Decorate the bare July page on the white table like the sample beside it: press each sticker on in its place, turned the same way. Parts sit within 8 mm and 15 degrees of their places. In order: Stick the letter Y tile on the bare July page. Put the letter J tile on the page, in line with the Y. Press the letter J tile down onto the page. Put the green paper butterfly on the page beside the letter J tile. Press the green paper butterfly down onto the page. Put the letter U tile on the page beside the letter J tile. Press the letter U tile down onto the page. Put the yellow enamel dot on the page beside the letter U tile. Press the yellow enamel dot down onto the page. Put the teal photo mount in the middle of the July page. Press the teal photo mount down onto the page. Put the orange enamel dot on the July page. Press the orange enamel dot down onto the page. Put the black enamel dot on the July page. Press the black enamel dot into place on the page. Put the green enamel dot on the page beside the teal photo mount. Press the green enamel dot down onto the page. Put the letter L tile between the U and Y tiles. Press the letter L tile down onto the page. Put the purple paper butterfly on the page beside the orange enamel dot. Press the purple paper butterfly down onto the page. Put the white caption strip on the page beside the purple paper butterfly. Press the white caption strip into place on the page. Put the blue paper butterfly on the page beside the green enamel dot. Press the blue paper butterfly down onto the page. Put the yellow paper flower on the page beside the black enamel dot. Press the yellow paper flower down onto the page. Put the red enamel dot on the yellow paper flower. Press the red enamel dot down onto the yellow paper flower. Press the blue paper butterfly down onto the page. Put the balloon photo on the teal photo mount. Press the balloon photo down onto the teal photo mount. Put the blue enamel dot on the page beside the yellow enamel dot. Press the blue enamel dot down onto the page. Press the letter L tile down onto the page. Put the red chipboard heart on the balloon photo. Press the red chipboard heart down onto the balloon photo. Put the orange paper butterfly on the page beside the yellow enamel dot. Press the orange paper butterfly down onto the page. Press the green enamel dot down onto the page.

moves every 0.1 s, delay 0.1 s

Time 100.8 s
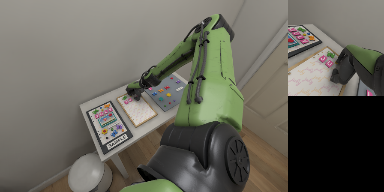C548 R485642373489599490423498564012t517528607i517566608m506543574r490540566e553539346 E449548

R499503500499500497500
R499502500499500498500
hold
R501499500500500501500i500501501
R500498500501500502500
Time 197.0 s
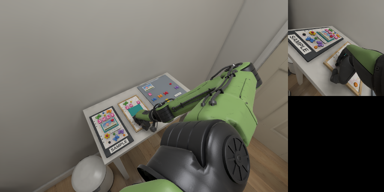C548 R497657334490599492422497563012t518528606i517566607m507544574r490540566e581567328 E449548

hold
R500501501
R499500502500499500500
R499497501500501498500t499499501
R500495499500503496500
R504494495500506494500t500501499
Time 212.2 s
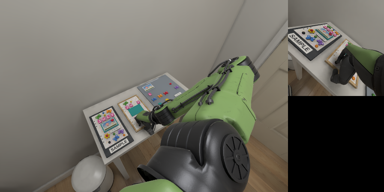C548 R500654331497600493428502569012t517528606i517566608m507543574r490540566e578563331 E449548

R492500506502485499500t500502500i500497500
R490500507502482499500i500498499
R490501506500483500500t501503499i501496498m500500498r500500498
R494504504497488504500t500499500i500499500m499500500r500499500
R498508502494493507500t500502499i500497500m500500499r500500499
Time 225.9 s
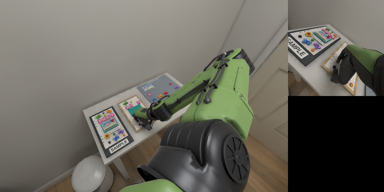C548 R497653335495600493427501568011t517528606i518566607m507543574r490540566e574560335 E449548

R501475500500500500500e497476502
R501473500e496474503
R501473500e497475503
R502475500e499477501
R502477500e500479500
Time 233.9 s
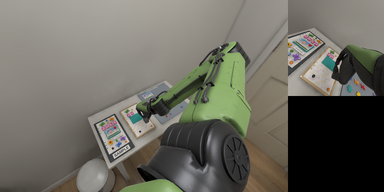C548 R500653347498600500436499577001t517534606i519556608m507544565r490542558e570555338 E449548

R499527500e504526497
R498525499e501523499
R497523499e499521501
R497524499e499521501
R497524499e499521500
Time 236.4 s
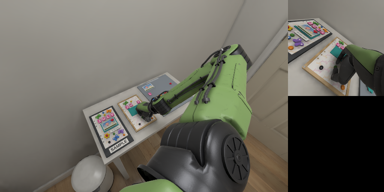C548 R499655347495600496434500575007t518531606i518562608m507544571r490541563e572556337 E449548

R500498500501501499500
R500496500502502498500t500499500i500501499m500500502r500500502
R501496496502505499500t499496500i499504499
R504498492500509500500t500496500
R507499490499511501500
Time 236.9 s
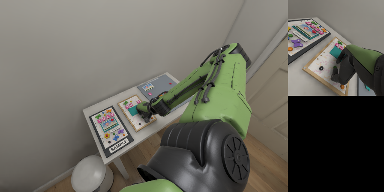C548 R500653346497600498440500580011t517528606i517566607m506544574r490540566e571556337 E449548

R507499490498511502500
R505499493498508502500
R502500497
hold
R500501500
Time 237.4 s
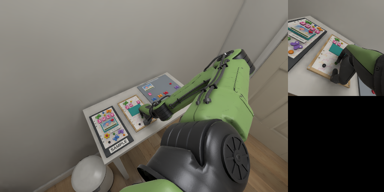C548 R502654343494600496449500586013t518528606i517566607m506544574r490540566e575559335 E449548

hold
hold
R500501499
R500502499499499500500
R500503500
R500503500498498500500
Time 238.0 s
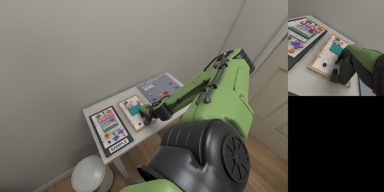C548 R502654343494600495449501586013t518528606i517566607m506544574r490540566e574559335 E449548

hold
R500501500i500500501
hold
R501501500
Ri500500502
hold
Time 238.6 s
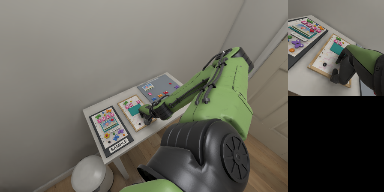C548 R502655343494600494448502585012t518528606i518566607m506544574r490540566e574558336 E449548

R501499500500501500500
R501498499501501500500
hold
hold
R500501500
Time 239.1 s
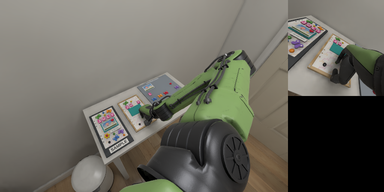C548 R502655343494600495448501586012t518528606i518566609m506544574r490540566e575560335 E449548

R499503501499499500500i500500499
hold
R500501500
R501499499500501499500
R501498499501501499500i499502501
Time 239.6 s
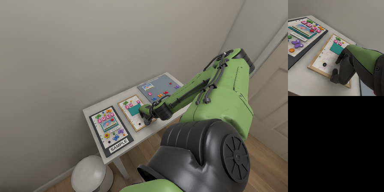C548 R502655343494600495448501585012t518528606i518565607m506544574r490540566e574558336 E449548

R500498500i499501501
hold
R500501500499500500500
R500503500498499501500
hold
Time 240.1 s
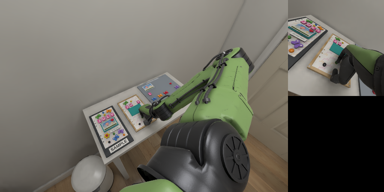C548 R502654343494600495448502586013t518528606i517566608m506544574r490540566e573558336 E449548

hold
R501499499500500500500i500500501
R501498499501501499500
R500498500
hold
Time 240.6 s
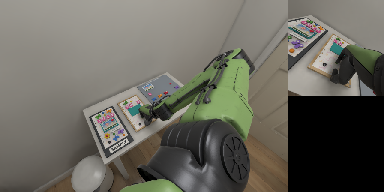C548 R502654343494600495449501586013t518528606i517566608m506544574r490540566e574558336 E449548

R500502500
R500503500499499501500
R500502500
hold
R500499500500500499500
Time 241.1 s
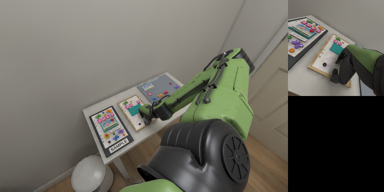C548 R502655343494600495448501585012t518528606i518566607m506544574r490540566e574559335 E449548

R500497500501501499500
R500497500502502499500
R500497500501501500500
R496499506499498501500
R493501512498496501500
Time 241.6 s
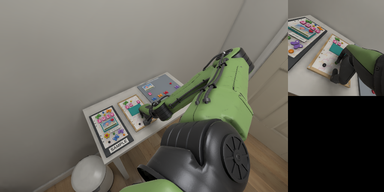C548 R502654343494600496449500586012t518528606i517566608m506544574r490540566e574558336 E449548

R494504509497496500500
R498505503497497500500
R500504500498499500500
R501503498498499500500
R501501499500499501500
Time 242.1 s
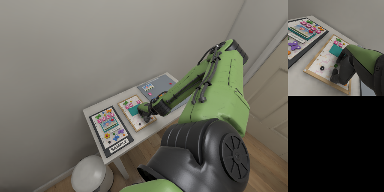C548 R500655346494599491445504583012t518528606i517566608m506544574r490540566e568554340 E449548

R501500499502499502500
hold
hold
hold
hold
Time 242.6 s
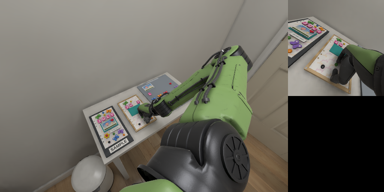C548 R501656345492599492443502582012t518528606i517566608m506544574r490540566e572557337 E449548

R500500499
hold
hold
hold
hold
R500500499
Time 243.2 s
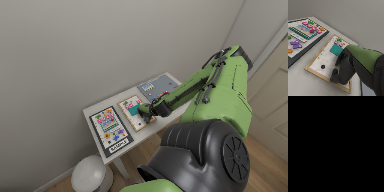C548 R501656345492599492444502583012t518528606i517566608m506544574r490540566e573557336 E449548

hold
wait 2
R500500501
R499500502
hold
hold
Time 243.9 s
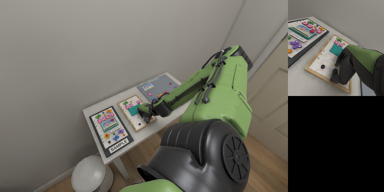C548 R501656346492599492443502582013t518528606i517566608m506544574r490540566e572557337 E449548

R500500498
R501500498
hold
R500500499
hold
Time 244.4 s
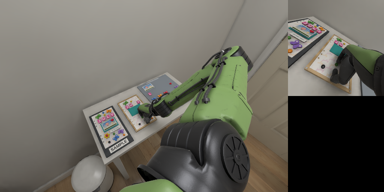C548 R501656345492599492444502583013t518528606i517566608m506544574r490540566e573557336 E449548

hold
R499500501499501499500
R498499502
R498497502501501499500i500499499
R499496501502502500500
R500495500502503500500
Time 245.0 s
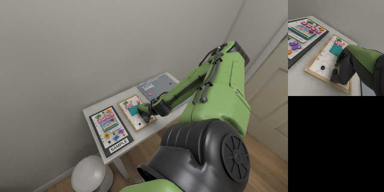C548 R500655346494600493445503584012t518528606i517566607m506544574r490540566e570555338 E449548

R501495499502503500500
R500494499503503499500
R499493501503502499500t499496500i499504500
R499495508503501499500
R499497517503500500500
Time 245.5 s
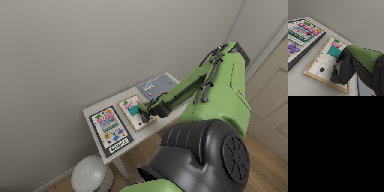C548 R500652346494600497449499586014t517526606i517567607m506544574r490540566e570555338 E449548

R497499529503499501500
R497501539503498502500
R497502547502496504500
R499501550500494505500
R505500548497494505500
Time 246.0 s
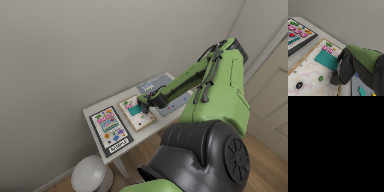C548 R499652366490599502446493584018t517524606i517570607m506544574r490540566e568552340 E449548

R511500543495494505500
R517499537493493505500
R521497531492493504500
R523494525492494504500
R522492519493495503500
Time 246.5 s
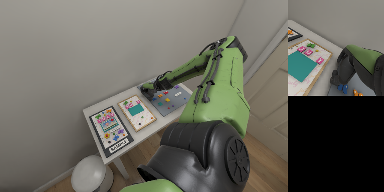C548 R507651387482598488436498577018t517524606i517570607m506544574r490540566e567551340 E449548

R518493513494496502500
R513494507495497501500
R506497503
hold
hold
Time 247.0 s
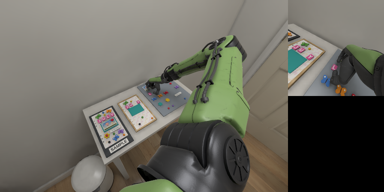C548 R514648391480596479432502573018t517524606i517570607m506544574r490540566e566551340 E449548

R500502499
R500506500e500506500
R500509500e500509500
R499506500e500507500
R499502500
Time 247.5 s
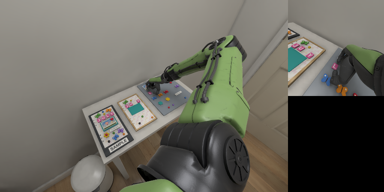C548 R514648391480596479432502573018t517524606i517570607m506544574r490540566e566551340 E449548

hold
hold
hold
R499503502503502498500
R498506504505505496500
R497507504507507495500
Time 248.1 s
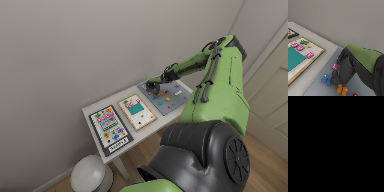C548 R514649392482597482434501575018t517524606i517570607m506544574r490540566e566551341 E449548

R496506503508507494500
R497507502507506493500
R499507500506506493500
R499505499504504494500
R499502499502503496500
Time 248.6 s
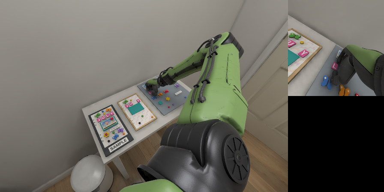C548 R513653394491599495442499582018t517524606i517570607m506544574r490540566e563549342 E449548

R500501499
R500501500500500499500
hold
Rt501505500i500495500
hold
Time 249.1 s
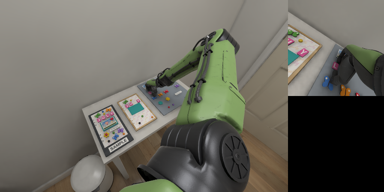C548 R513653394495600497444500583018t516524606i517570607m506544574r490540566e560548344 E449548

Ri501495500
Ri501495500
Rt500502500i500495500
Rt500503500i499500500
Rt500501500i500499500
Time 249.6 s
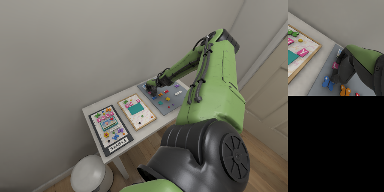C548 R513653394495600497444500583010t517528607i518563608m506544574r490540566e560548344 E449548

Rt501502499i501496499m500500499r500500499
Rt501502499i501495498m500500497r500500497
Rt500503499i501494498
R500499499499499502500t500504499m500500497r500500497
R501498500499498504500t500504498i501493497m500500497r500500497
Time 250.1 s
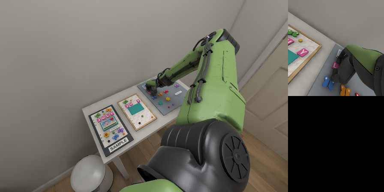C548 R513653394495600497444500583010t517529607i518563608m506544571r490541563e560548344 E449548

R501496501498497505500t500505498m500500497
R500493501495496507500t500506497i501492496m500500497r500501498
R500492500494495507500
R500492501495494505500t500507496i501491496m500500497r500501498
R501494500496495503500
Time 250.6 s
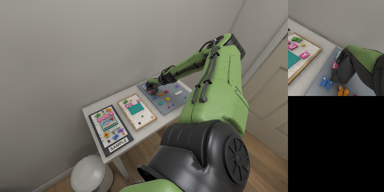C548 R513650394484598487437500578010t518529607i518563608m506544566r490542559e565550341 E449548

R500497500t500508496i502490495m500501498r500501497
hold
Rm500501498r500501498
hold
R496499499500500501500
R490497496501500502500
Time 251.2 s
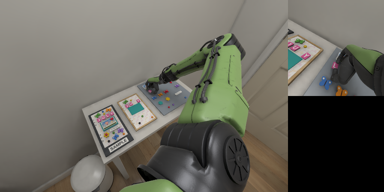C548 R513649394484598485436501577010t518529607i518563608m506545563r490543556e565550341 E449548

R482496491
R474497484501501501500
R468498477501503499500
R466498472502504498500
R468497471503504497500
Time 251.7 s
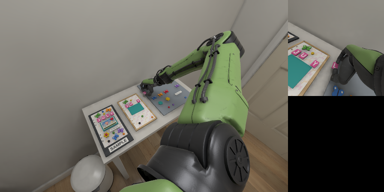C548 R500648386482598488438498578010t518529607i518563608m506545563r490543556e561546343 E449548

R472495472503504496500
R478495476503504496500
R485497483503503497500
R492499490501502498500
R497499496
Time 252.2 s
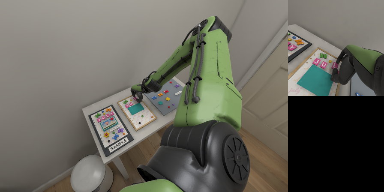C548 R489646374488599494443498582010t518529607i518563608m506545563r490543556e551540346 E449548

hold
R500500500500500500500
R500500500
hold
R500502500e500502500
R500507500e500507500
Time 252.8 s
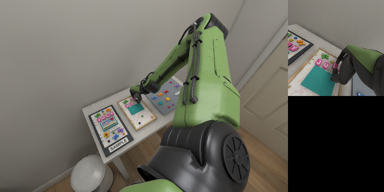C548 R488646373489599494444498583010t518529607i518563608m506545563r490543556e549539347 E449548

R500512500e500512500
R500511500e500511500
Re500505500
hold
hold
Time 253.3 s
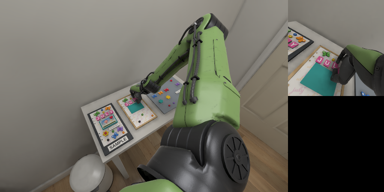C548 R488646373489599494444498583010t518529607i518563608m506545563r490543556e549539347 E449548

hold
hold
R500503500500500498500
R500506500499501497500
R499506500499501497500
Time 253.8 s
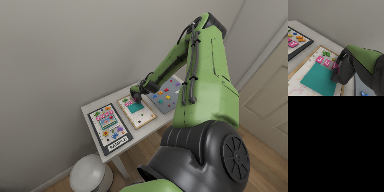C548 R488647373491599494444500583010t518529607i518563608m506545563r490543556e545538348 E449548

R499504500t500506497i502492496
Rt500502499i501497499
R500500500500500500500t500499500i500501500
Rt500497500i499502500
Rt500496501i499504500
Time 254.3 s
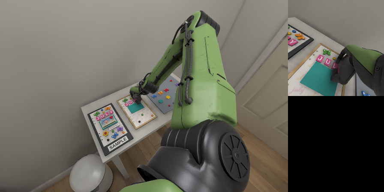C548 R488648373492599493444501583011t518528607i518563608m506545563r490543556e543537348 E449548

Rt500498500i499505500m500499504r500499504
Rm500499506r500499505
Ri500501499m500500506r500499505
Rm500500506r500499505
R500498499500500501500m500499505r500499504
